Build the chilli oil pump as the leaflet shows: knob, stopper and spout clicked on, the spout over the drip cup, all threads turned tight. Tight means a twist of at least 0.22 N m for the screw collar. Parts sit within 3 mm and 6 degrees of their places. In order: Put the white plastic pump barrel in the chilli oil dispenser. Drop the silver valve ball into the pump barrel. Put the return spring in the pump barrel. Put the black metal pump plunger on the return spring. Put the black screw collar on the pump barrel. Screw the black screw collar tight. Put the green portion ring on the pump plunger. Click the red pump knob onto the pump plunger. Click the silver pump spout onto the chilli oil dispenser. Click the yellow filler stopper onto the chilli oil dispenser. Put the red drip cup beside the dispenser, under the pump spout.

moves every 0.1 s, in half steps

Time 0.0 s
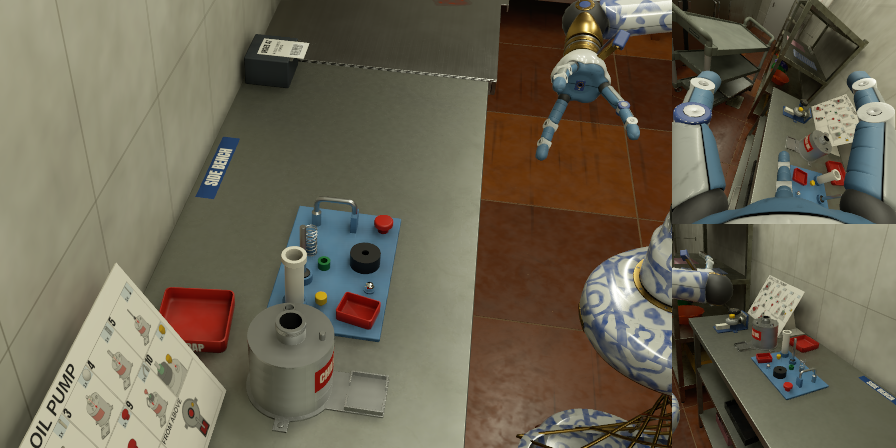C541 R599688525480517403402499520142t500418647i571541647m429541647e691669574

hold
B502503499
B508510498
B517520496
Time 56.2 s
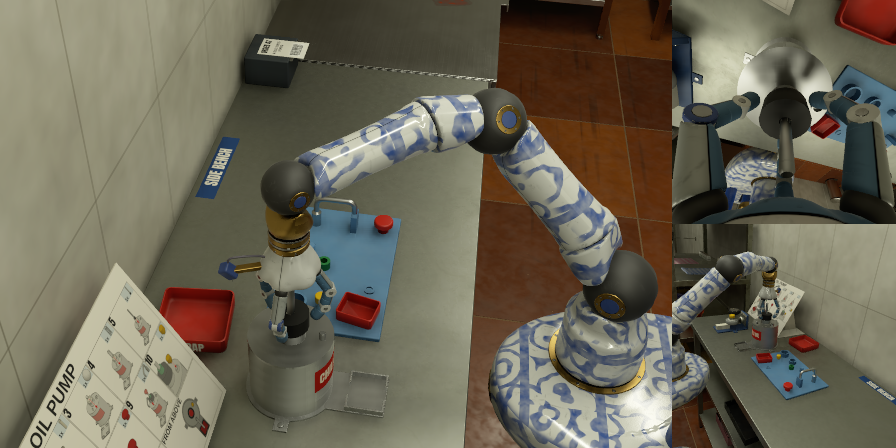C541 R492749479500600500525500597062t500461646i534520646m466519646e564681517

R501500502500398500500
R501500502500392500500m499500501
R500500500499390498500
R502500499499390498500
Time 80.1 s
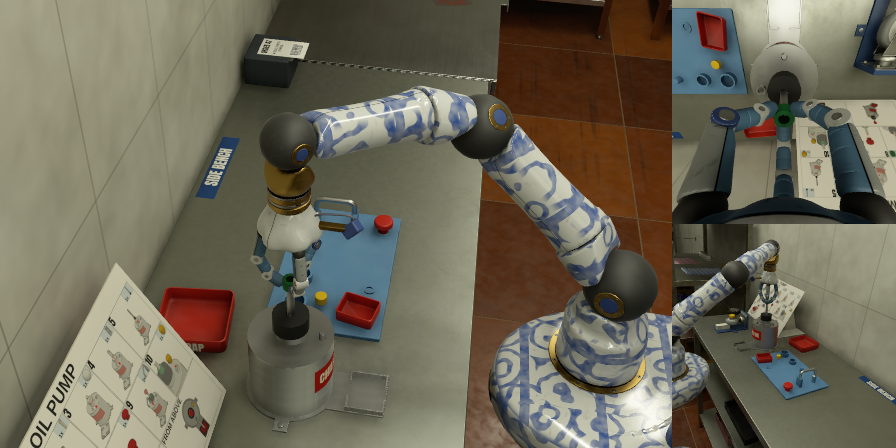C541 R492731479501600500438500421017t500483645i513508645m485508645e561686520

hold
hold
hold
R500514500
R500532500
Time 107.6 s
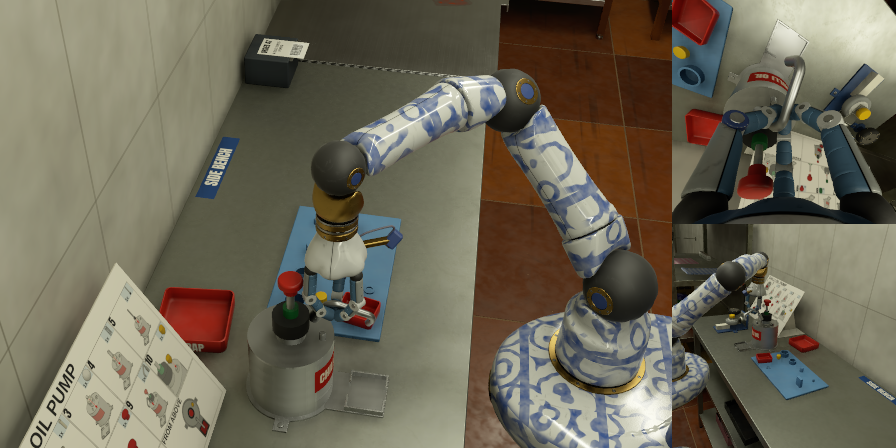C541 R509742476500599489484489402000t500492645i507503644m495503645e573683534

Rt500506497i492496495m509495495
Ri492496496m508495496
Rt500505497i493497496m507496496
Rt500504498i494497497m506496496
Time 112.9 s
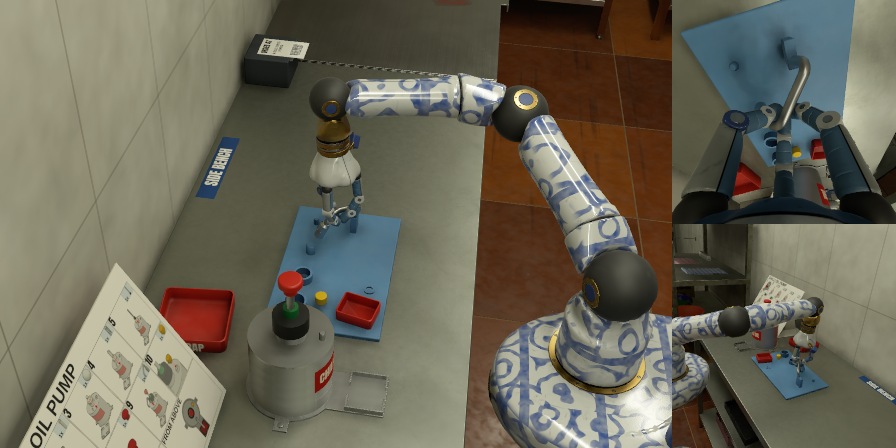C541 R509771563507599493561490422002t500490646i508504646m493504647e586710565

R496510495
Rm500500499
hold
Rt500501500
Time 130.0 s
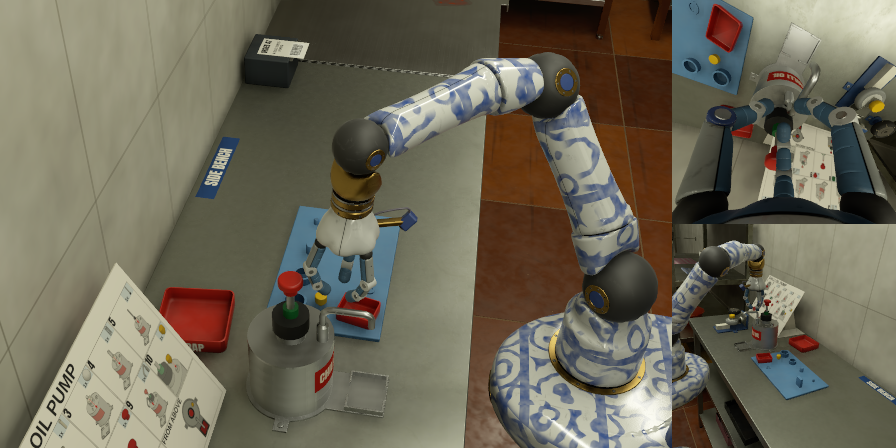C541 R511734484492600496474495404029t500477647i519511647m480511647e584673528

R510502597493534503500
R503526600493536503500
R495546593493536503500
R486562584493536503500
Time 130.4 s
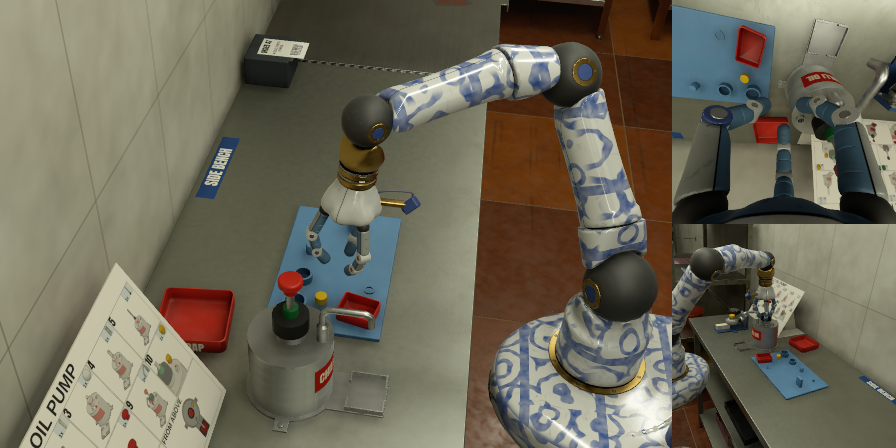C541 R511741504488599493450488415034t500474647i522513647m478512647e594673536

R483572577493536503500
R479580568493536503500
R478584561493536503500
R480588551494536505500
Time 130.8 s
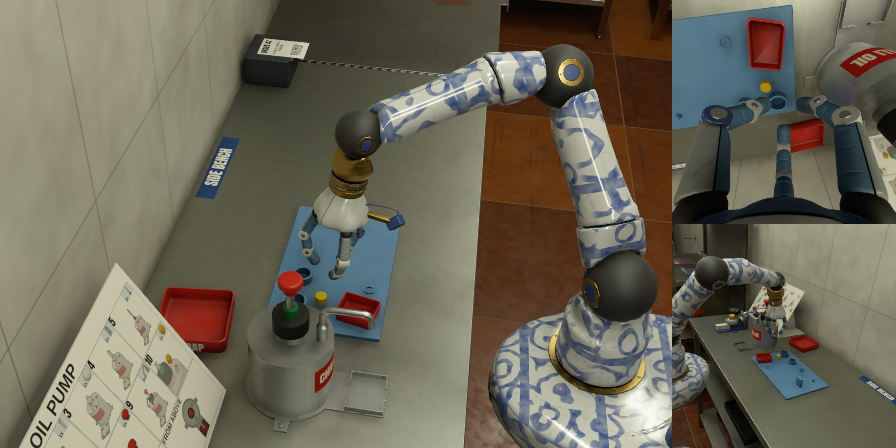C541 R506758518484598491429482432034t500474647i522513647m478513647e594678543

R483588543494534505500
R487578528495526504500
R491564518499516503500
R496542506500508500500
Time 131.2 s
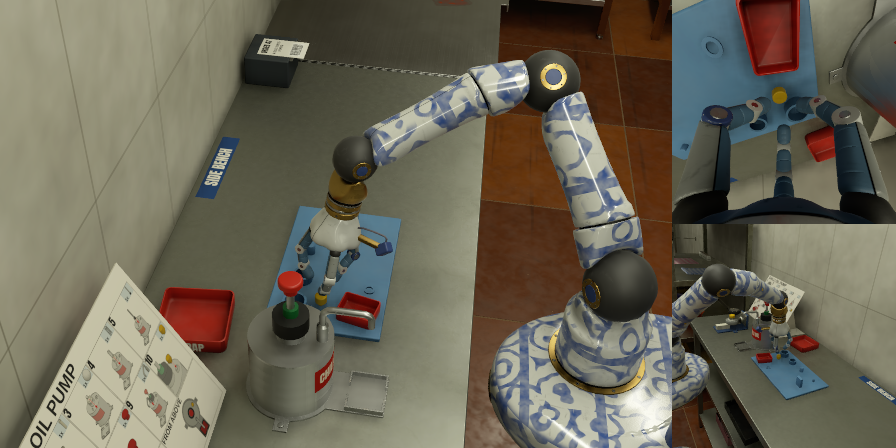C541 R503773524481598491419479445034t500474647i522513647m478513647e590683547

R498524501
hold
hold
hold
hold
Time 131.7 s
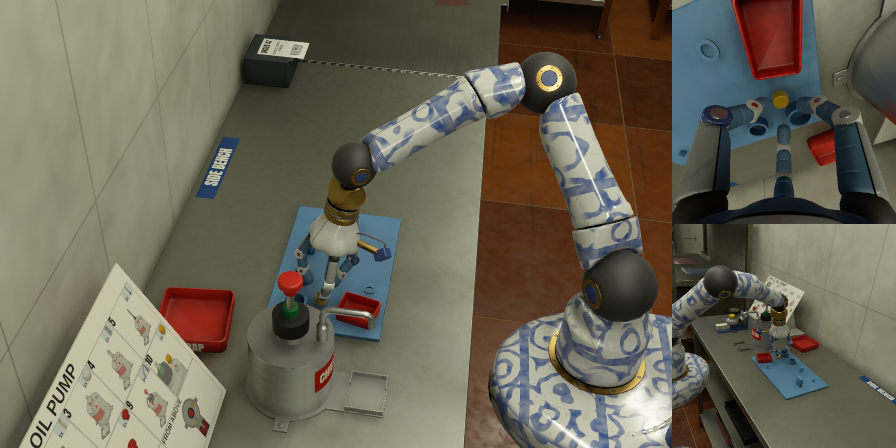C541 R503775524481598491419479446034t500474647i522513647m478513647e589684548

R500508500
R502518499
R500528500
R500530500t500503500i497498500m503498500
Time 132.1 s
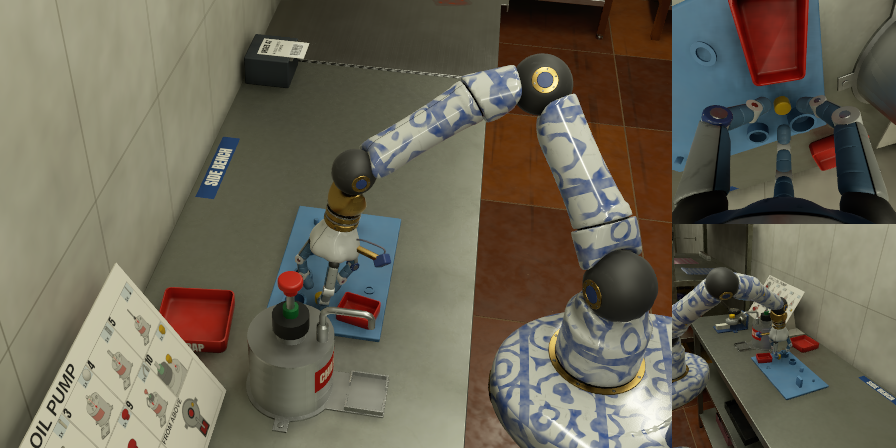C541 R503780524481598491419479446034t500475647i522513647m478512647e588685548

R500526500501498502500t500505500i495497500m505497500
R503516501t500505500i495497500
R501506502t500505500i496497500m505497500
R500502500t500503499i495497498m505497498
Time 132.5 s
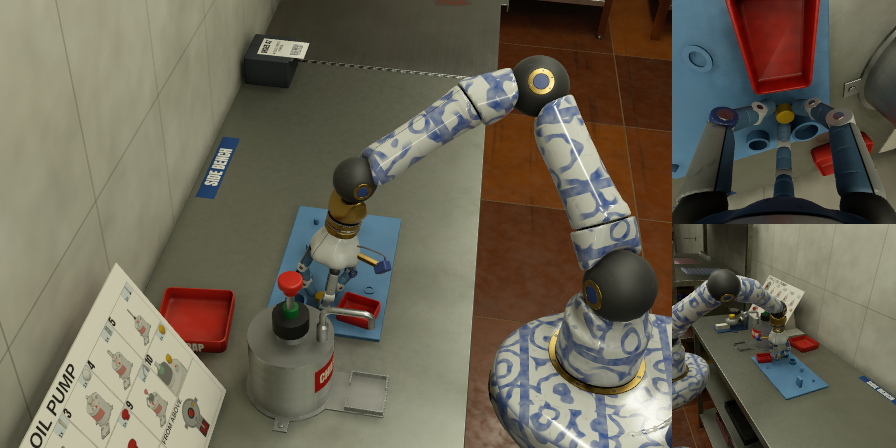C541 R503783524480598491419479445022t500481647i516509647m483509647e587686549

Rt500511496i486492493m514492493
Rt500503500i499500500m501500500
Rt500507497i489495495m510495495
Rt500515492i479489487m521489487
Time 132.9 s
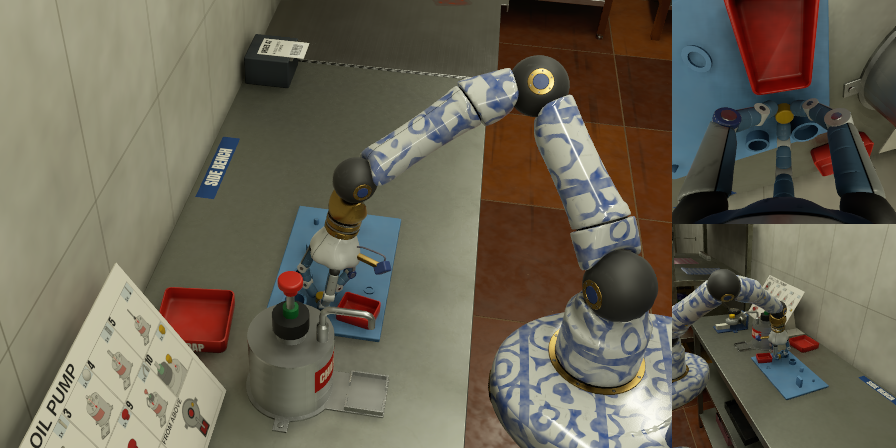C541 R503783524480598491419479445017t500484646i514508646m485508646e587686549

Rt500521487i472484479m528484479
Rt500520488m527485480
Rm527486481
Rt500519489
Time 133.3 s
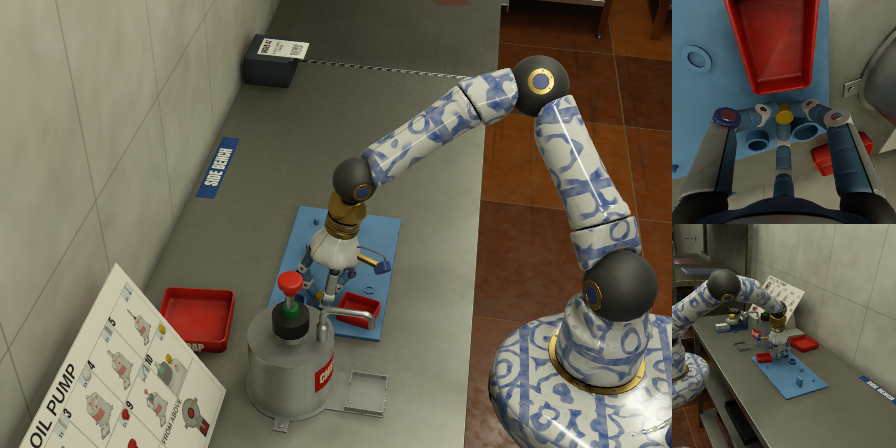C541 R503783524480598491419479445015t500485645i514508646m486507645e587686549

hold
hold
R500480500500498500500
R500458500500492500500
R501440497500480500500
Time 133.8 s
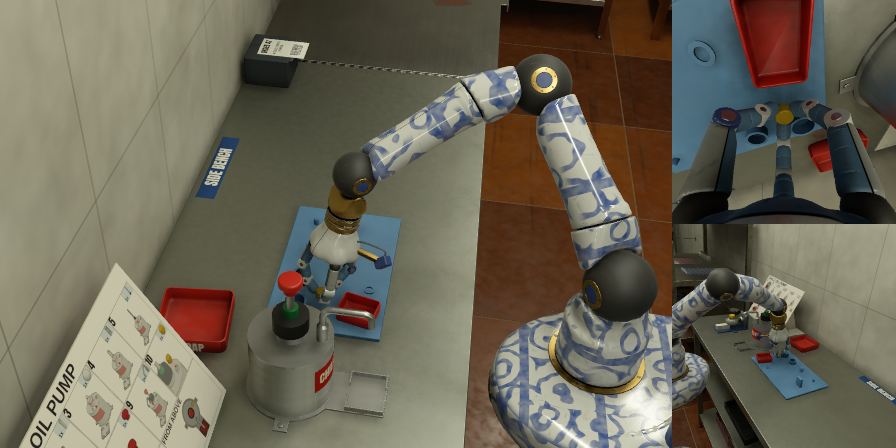C541 R503779524480598491421479443015t500485645i514508646m486507645e589685549

R498434492499468498500
R497432488499464498500
R498432486500462500500
R497434479500460500500
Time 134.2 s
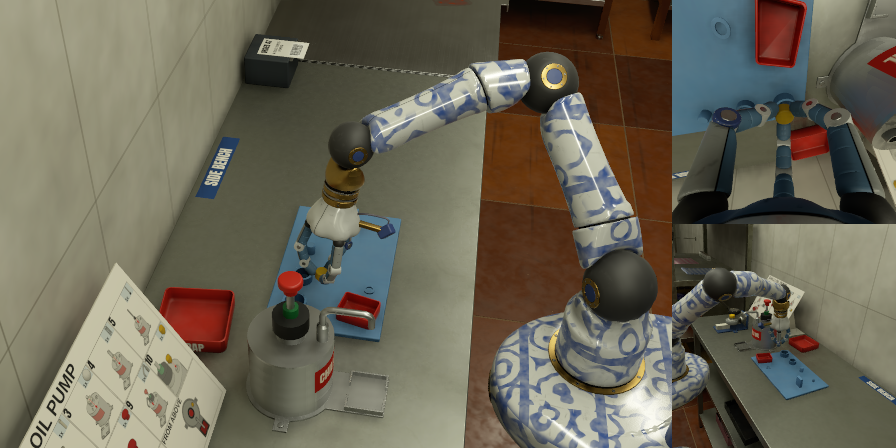C541 R503766522483598487435479427015t500485645i514508646m486507645e591685550

R493436477500460500500
R490440469500462500500
R489442463500462500500
R486448456500462500500
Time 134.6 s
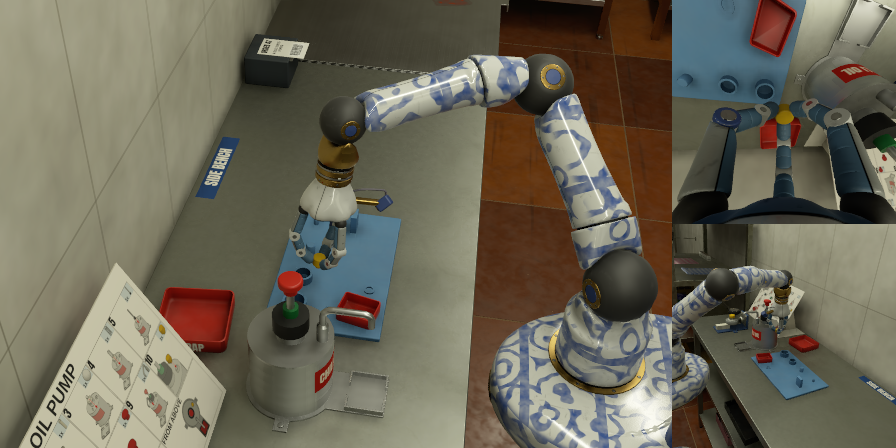C541 R501751515488598482462479410015t500485645i514508646m486507645e588685549

R480456452500462500500
R475468448499462498500
R473478442500462500500
R469490439500462500500
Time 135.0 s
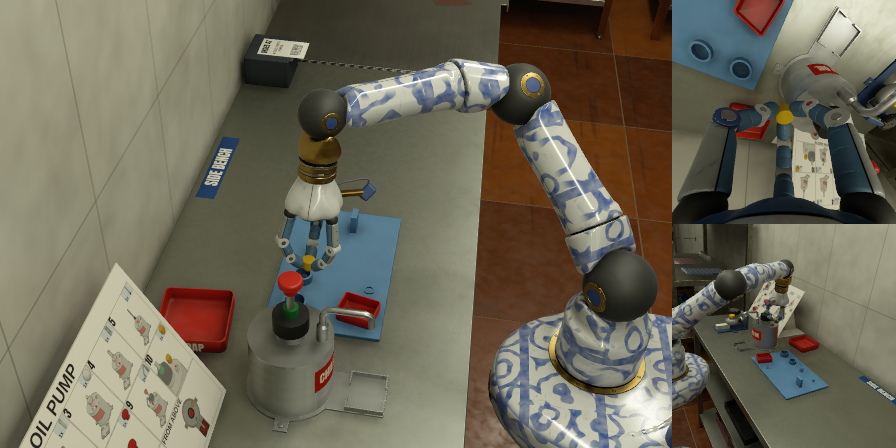C541 R497744504494598479488479403015t500485645i514508646m486507645e578688545

R470502441500464500500
R472518449500470500500
R478528462500478500500
R488528479
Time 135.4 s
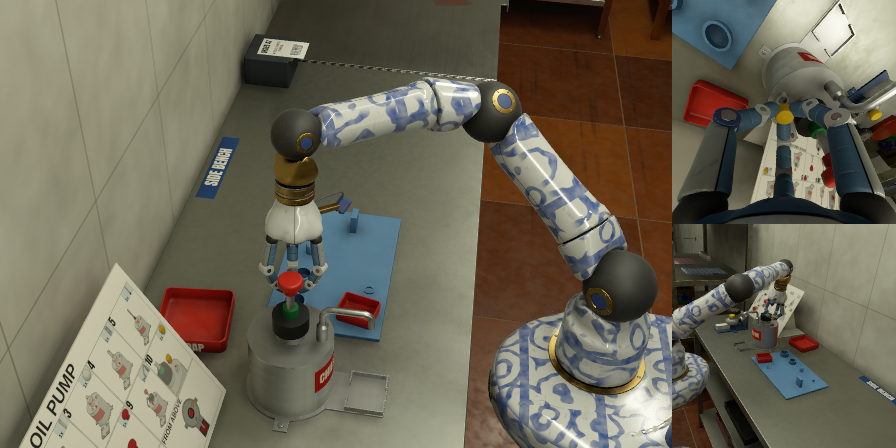C541 R491746493499598479510479403015t500485645i514508646m486507645e567693539

R497520493499496503500
R500510500i472485480m527487482
hold
hold
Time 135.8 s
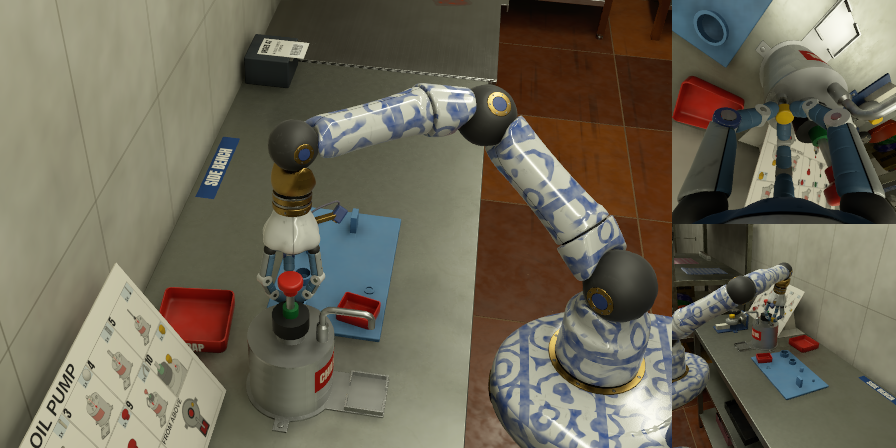C541 R491749492498598478512479403015t500485645i514508646m486508645e566694540

hold
hold
R499504498502502499500
R499510498501502497500
R497512499
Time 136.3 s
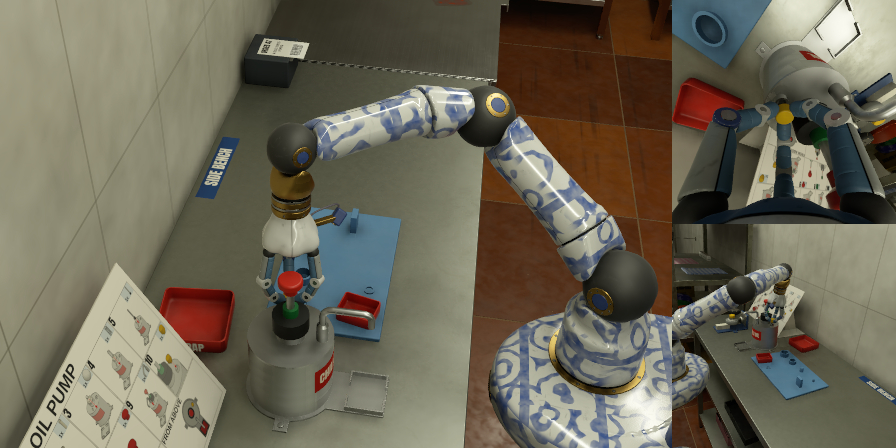C541 R491751492499598479511479403015t500485645i514508646m486508645e566695539

R498510501
R500510500
R500510500
R500510500
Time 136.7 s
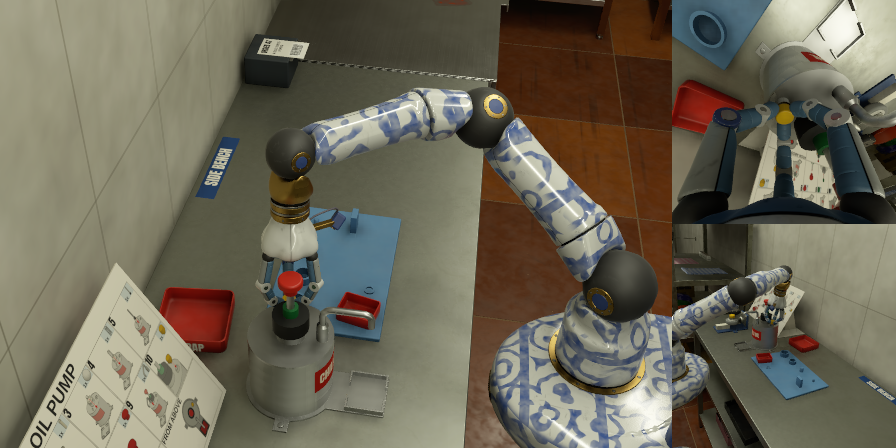C541 R490753492499598479511479403015t500485645i514508646m486508645e565695540

hold
hold
R500500500
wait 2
R500508500
R500516500
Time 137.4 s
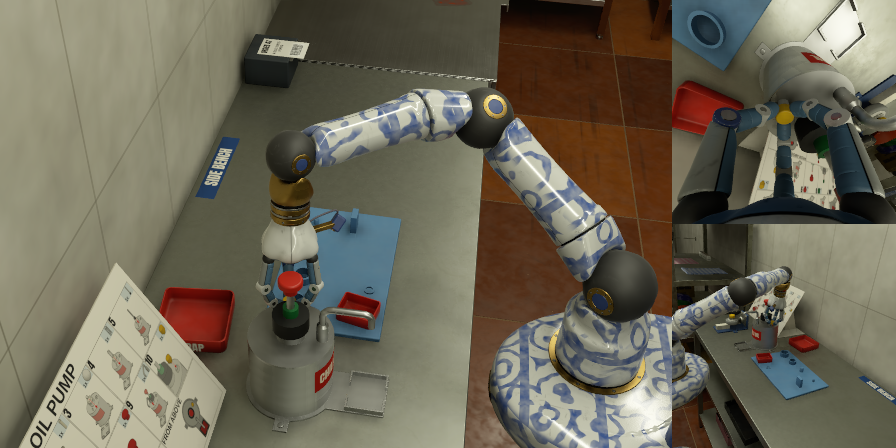C541 R490754492499598479511479403015t500485645i514508646m486508645e565696540

R500520500
R500524500
R498526501i473484481m526484482
R498530501
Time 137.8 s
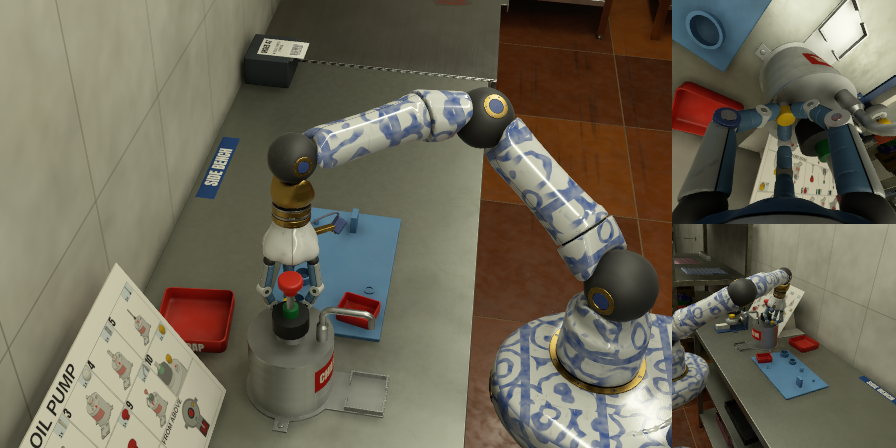C541 R491755492498598478511479403014t500486644i513509645m486509645e565696541

hold
hold
R497520499
R499510498
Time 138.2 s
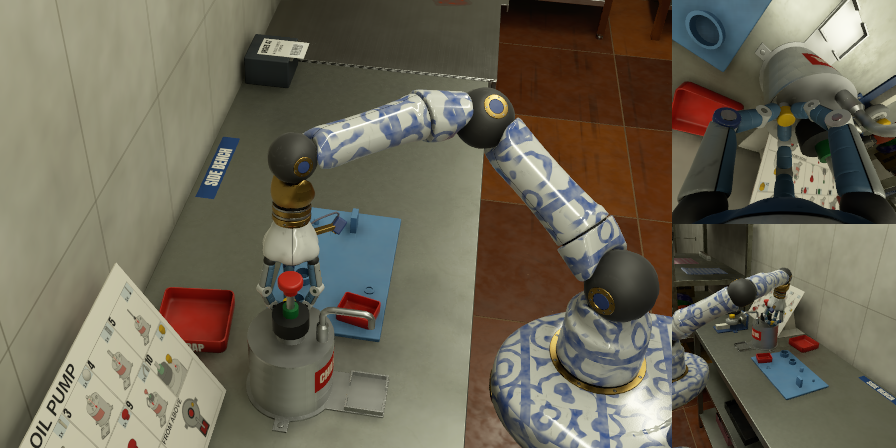C541 R491755492498598478511479403014t500487643i513510645m486509645e565696541

R499504498
R500498500
R498496501
hold
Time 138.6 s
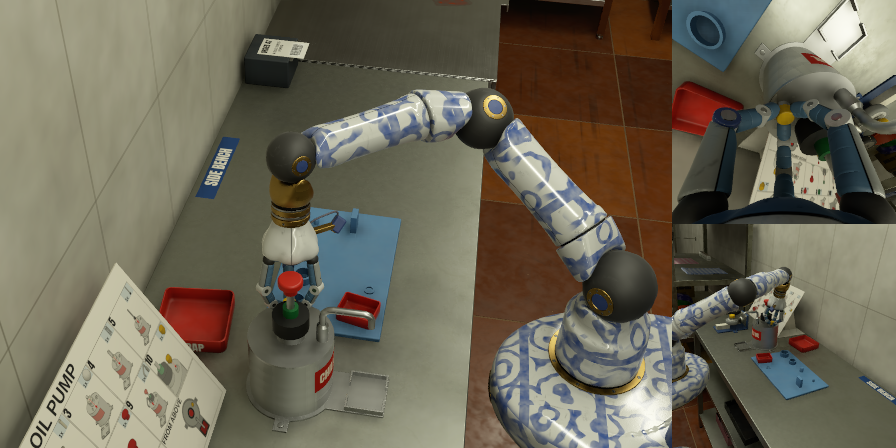C541 R491754492499598479511479403015t500486644i514509646m486508645e565696540

hold
Rt500511495i484490491m516491491
Rt500501499i498499499m502499499
Rt500499500i501500500m499500500
Rt500499500i501501500m499501500
Rt500499499m499500499
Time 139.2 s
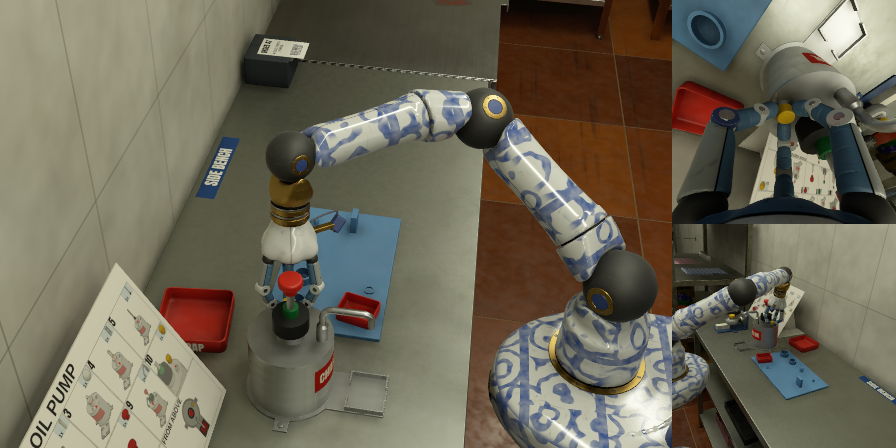C541 R490754492499598479511479403020t500483644i516511647m484509646e565696540

Ri500500499
Rt500499500
Rt500501500
Rt500501500i499499499
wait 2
R503482501
R508466503499496503500
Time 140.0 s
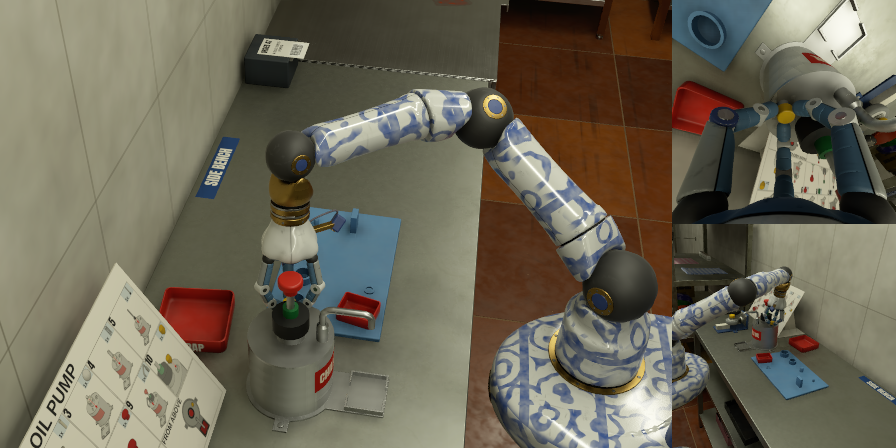C541 R490753492499598479511479403020t500484644i516510646m483509645e566696540

R521454512499484507500i498499500
R533452524497474512500t500498502i500499501m500500501
R543458535496470515500i499499500m501500500
R550470536496468515500t500506498i490494495m511494495
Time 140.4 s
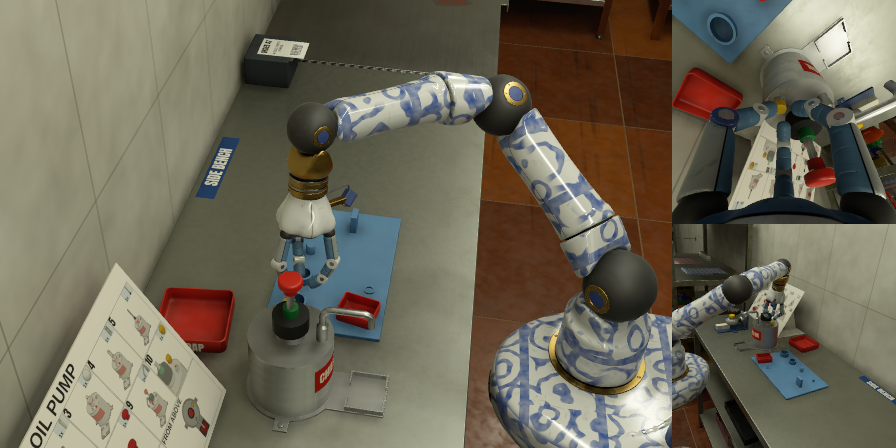C541 R497743497494597477528479406020t500482646i515509646m484509646e574692545

R555484536496468515500t500501501i499499501m502499501
R556498535496468515500t500506498i492495497m507496497
R556510535496466515500t500497502i504502503m496503503
R555520532496466515500i504502502m497502502
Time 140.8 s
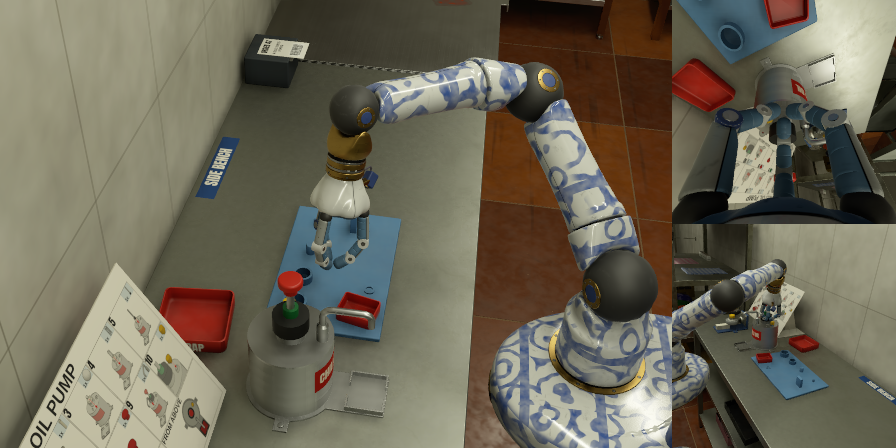C541 R508742504489595472552482417008t500487645i509506644m490506644e589693556

R554528530496466515500
R550536527496468515500
R547542524496468515500
R543548522496468515500
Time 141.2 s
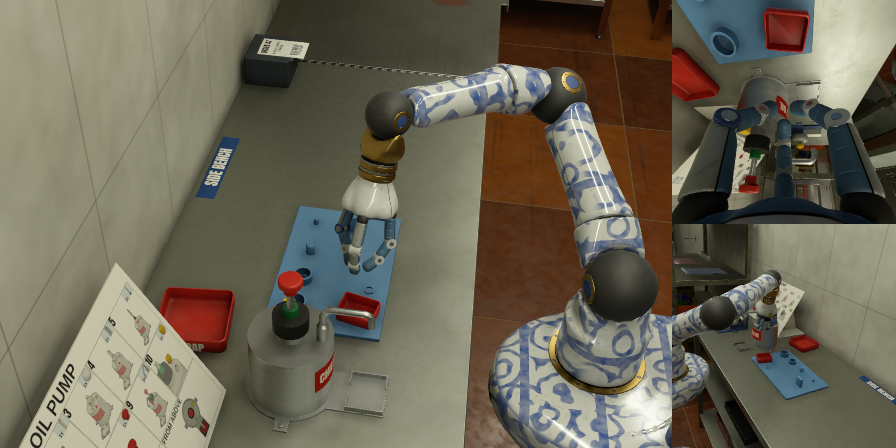C541 R519749510484593466572487432017t500483646i514508647m486508646e602702567

R538552520496466515500e545550534
R532556516496466515500e543532522
R527560514498468514500e541516512
R520560510498470514500e534508506
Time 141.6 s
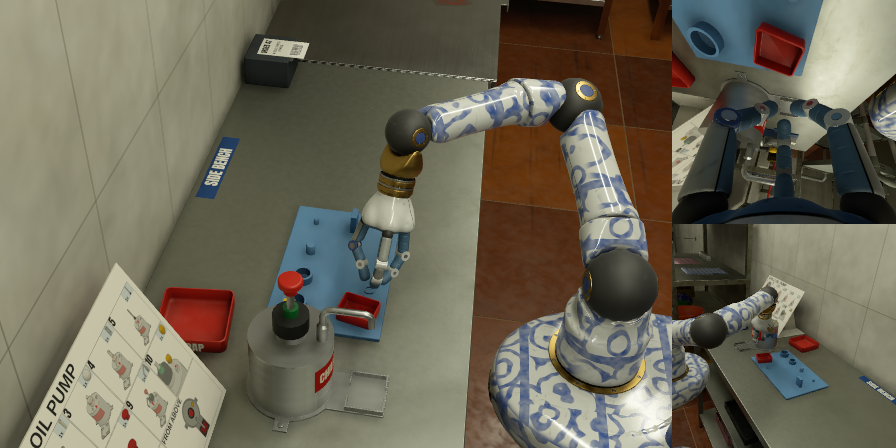C541 R526761513483590460588495452017t500483646i515508647m486508646e611710572

R514556507497476512500e523504502
R509550505497482508500e513500500
R506536504e505494497
R501522502501496502500e501490497
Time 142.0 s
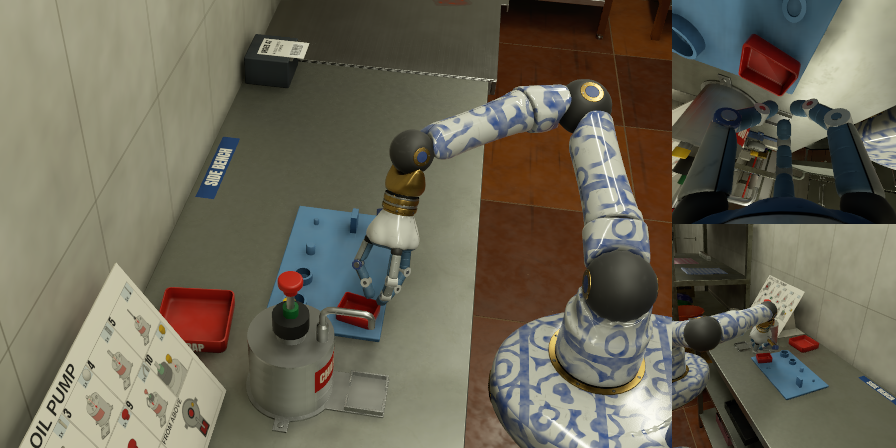C541 R528772514483588455593500464017t500483646i515508647m486508646e615710572

R500510500e501492497
hold
hold
hold
hold
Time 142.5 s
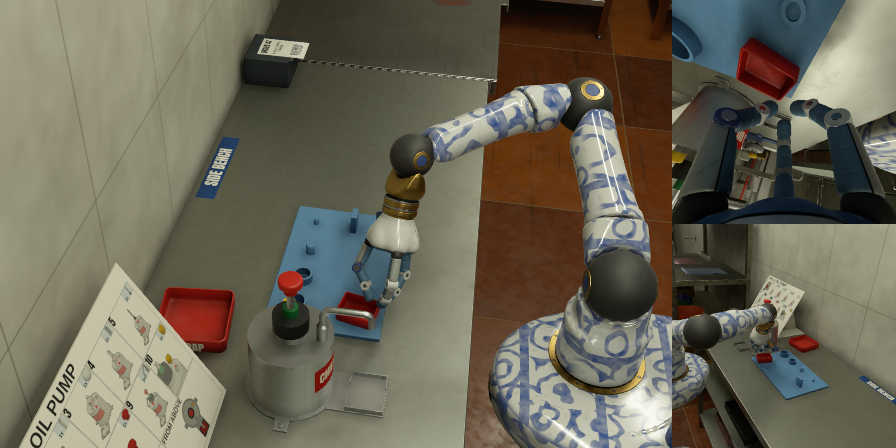C541 R528773514483588456594501465017t500483646i515508647m486508646e615709572

R500510500
R500522500
R498534501
R498538501499502498500
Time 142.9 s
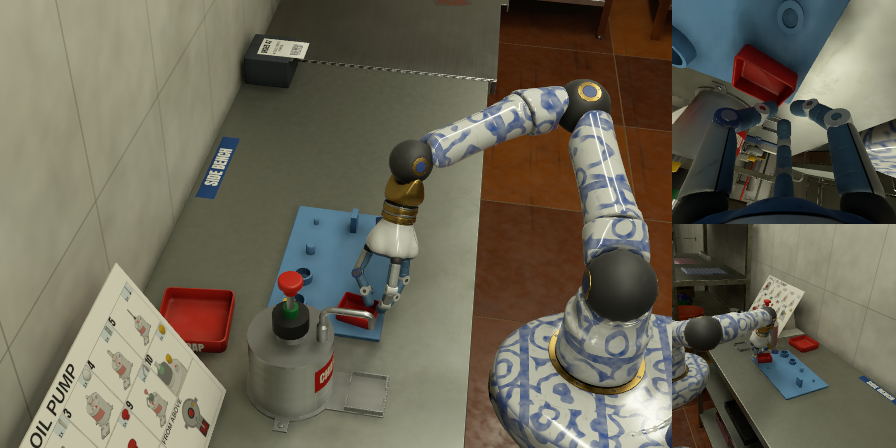C541 R528776514483588456594501465017t500483646i515508647m486508646e614711573

R498530501
R501520502
hold
hold
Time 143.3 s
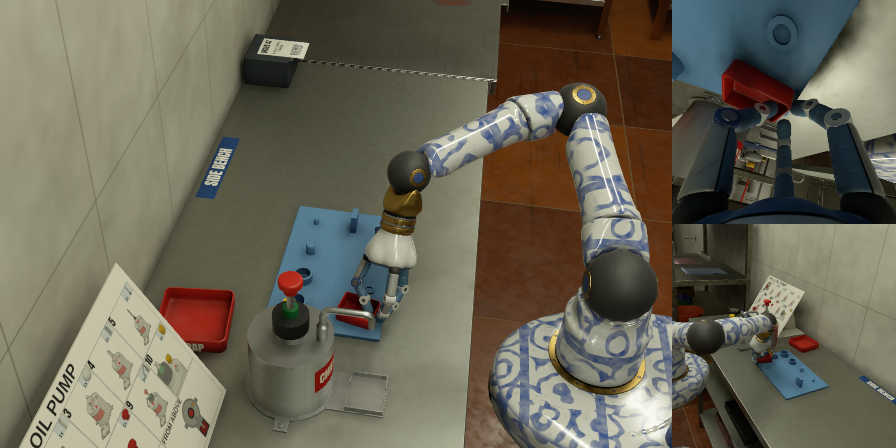C541 R528782514483588455593500464017t500483646i515508647m486508646e613713573

hold
Rt500505500i495497500m504498500
hold
Rt500505500i495497500m504497500
Rt500505500i495497500m504497500
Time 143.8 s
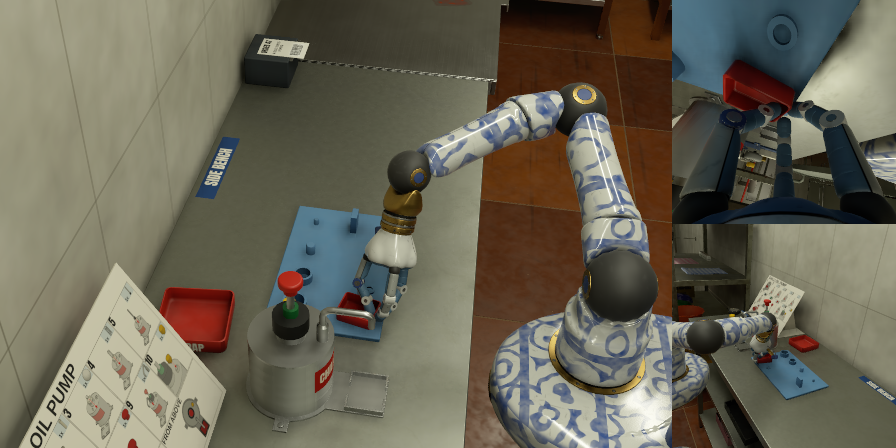C541 R528782514483588456593500464008t500488647i510506647m489506647e614713573

Rt500505500i495497500m504497500
Rt500501499i498499499m501499499
Rt500504497i495496496m506497496
Rt500508495i491493493m510494493
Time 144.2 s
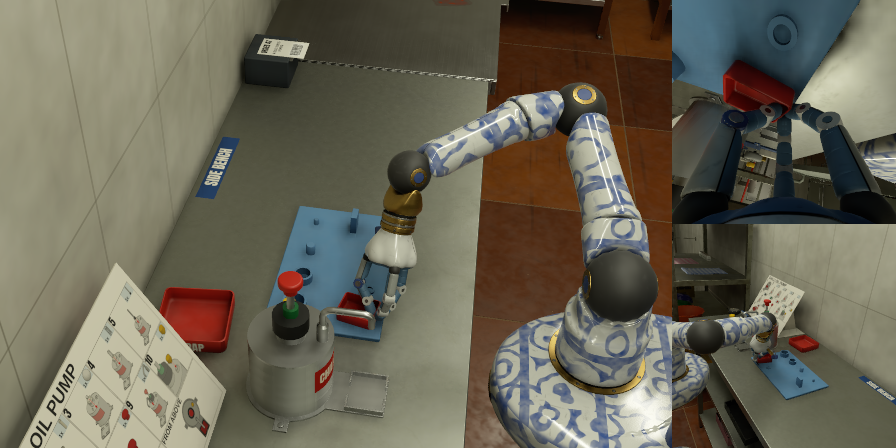C541 R528782515483588456593500464004t500489647i507505647m492505646e614713573

Rt500510494i489492492m511493493
Rt500510495i491493494m508493495
hold
hold
R501482497500502500500
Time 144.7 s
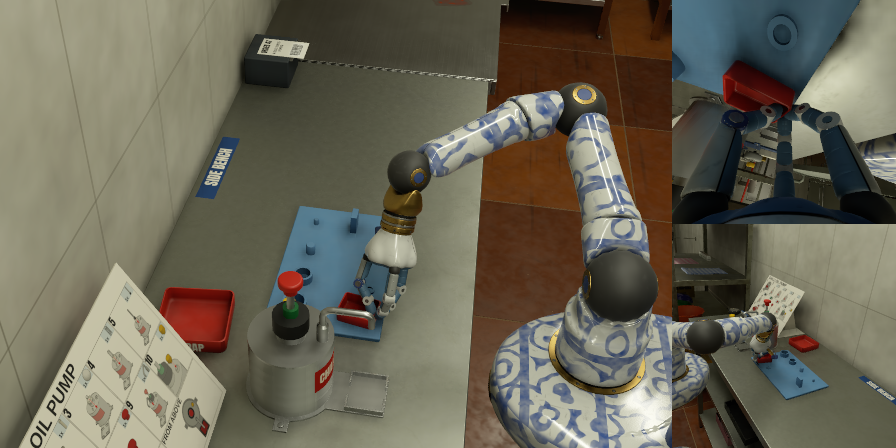C541 R528782514483588456593500464001t500490646i506504646m494505645e614713573

R504462494500506500500
R509452482503518501500
R513452472503528501500i490493493m509494494
R517458461501536502500
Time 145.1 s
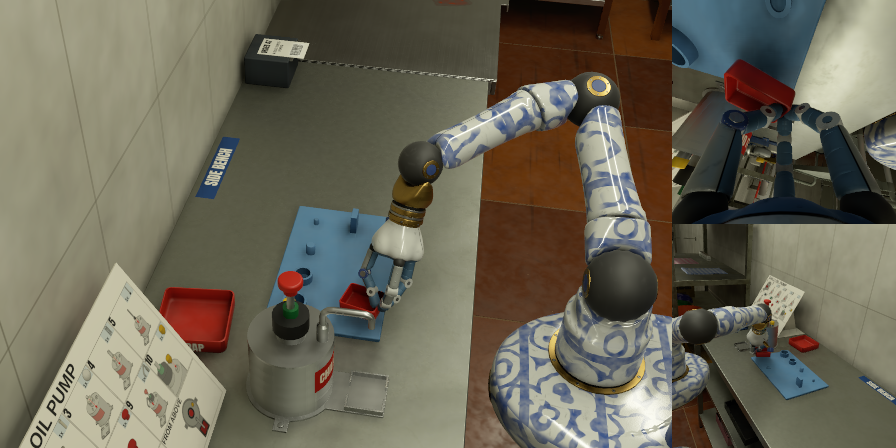C541 R529773511477589459588501453001t500490646i506504646m494505645e618704570

R519464456500538500500
R519470451500538500500
R517474448501538502500
R514480445501538502500
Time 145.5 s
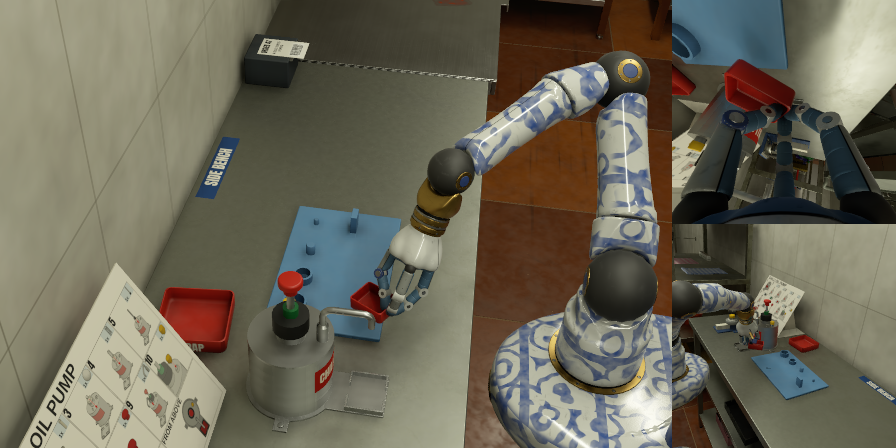C541 R533766501467589468571502430001t500490646i506504645m494505645e623687559

R510482442500538500500
R505488440500538500500
R502492439500538500500
R495498438501538502500
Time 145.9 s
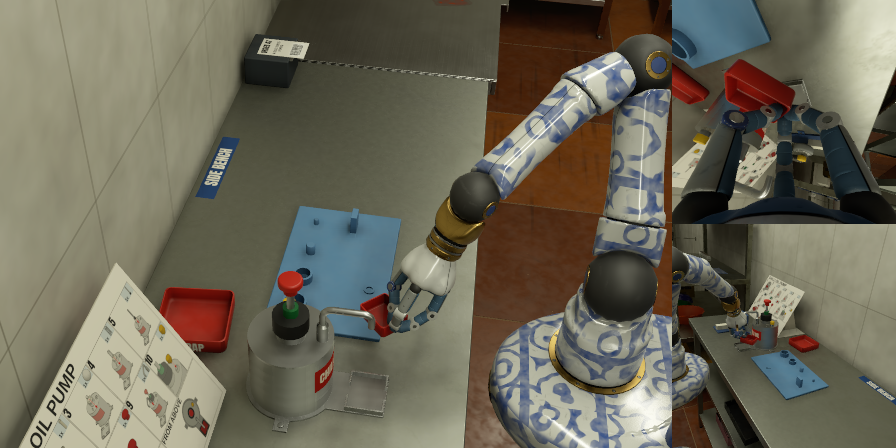C541 R535764491460589479552503415001t500490646i506504645m494505645e623669538

R488502442499538503500
R480508443498538501500
R477512447500538500500
R473516448501538502500
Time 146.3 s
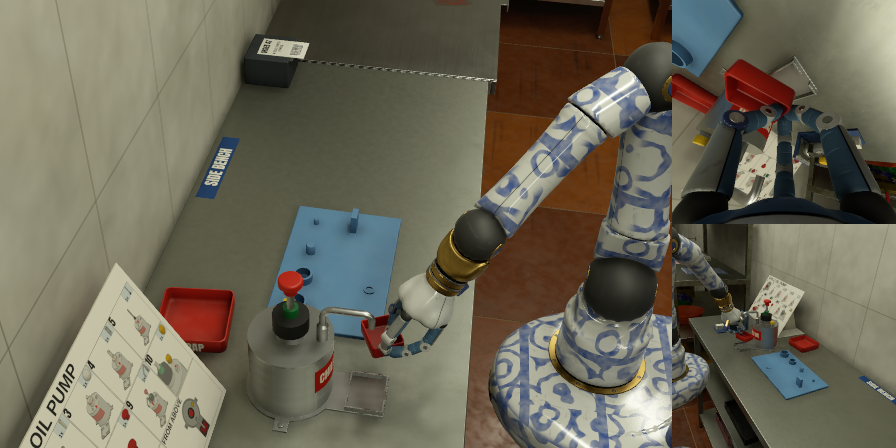C541 R531766478455589493522504403001t500490646i506504645m494505645e617659509

R471520452501538502500
R471528456501538502500
R471532463501536502500
R475536470500530500500
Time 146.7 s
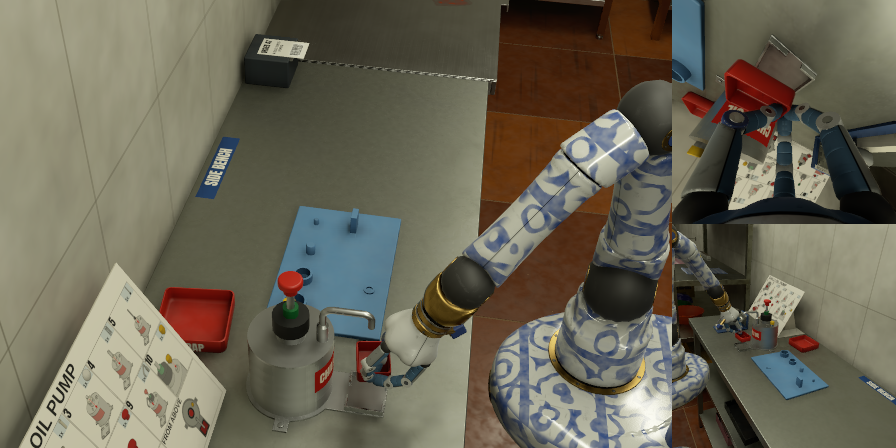C541 R525771469454589507494505400001t500490646i506504645m494505645e608658483

R479538479500524500500
R488532488
R496522495500504500500
R500510500
